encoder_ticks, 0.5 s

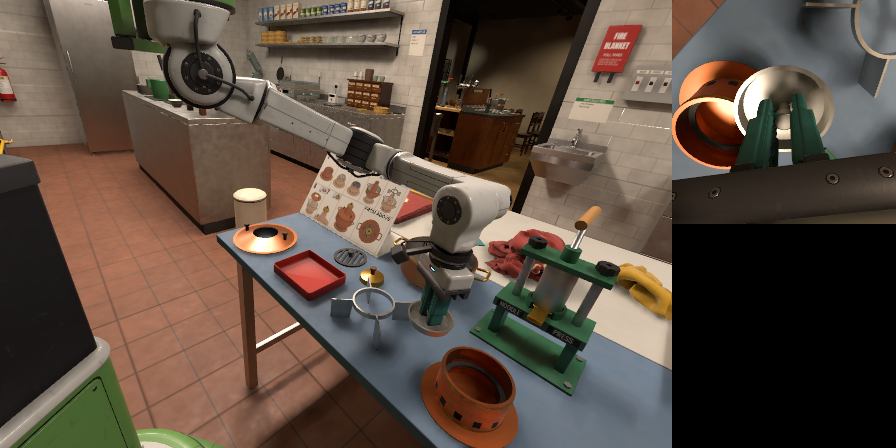R joints 48 67 88 87 -67 -91 -72, 279 -491 130, 0 1 -100, 88 47 1, 17. Torso joints 429. Base. Camera -207 -392 525, 88 19 -44, 24 -97 8
2595,2811,3052,3037,1283,1013,1225,17,429,0,0,2048

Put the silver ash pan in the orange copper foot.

2804,2829,2989,2733,1277,1075,1347,0,429,0,0,2048
